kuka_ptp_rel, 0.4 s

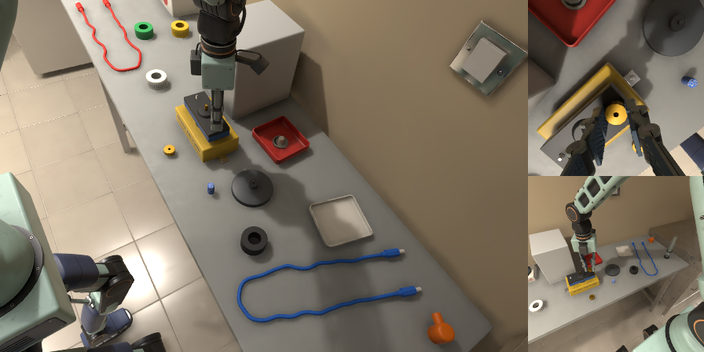R joints -1 30 21 103 -14 50 58, 494 144 115, 0 0 -100, -50 -87 0, 25. Torso joints 375. Base. Camera 219 -313 675, 41 40 -82, 82 -56 14

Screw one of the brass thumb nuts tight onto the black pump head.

PTP_REL {A1 -8.80, A2 -1.34, A3 -11.12, A4 0.41, A5 6.87, A6 -1.19, A7 44.94}
GRIP(16.5)
